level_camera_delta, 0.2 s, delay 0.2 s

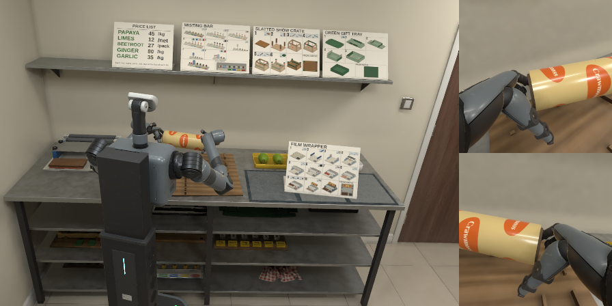R -89 968 2080, -46 85 26, 32 -12 94, 66, tips 17 -13 122, 28 95 126, 6 44 75, -13 40 67. L -370 968 2137, 53 85 3, -10 9 -99, 73, tips 17 13 122, 29 -107 123, 6 -44 75, -13 -40 67. Base. Camera 1131, 2 43 90, 100 -6 0

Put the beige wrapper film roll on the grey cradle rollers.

R498496499501499499501t500501500i500502499m500500500r500500500 L502497498501501501501t500500500i501495498m500500500r500500500 B500500471
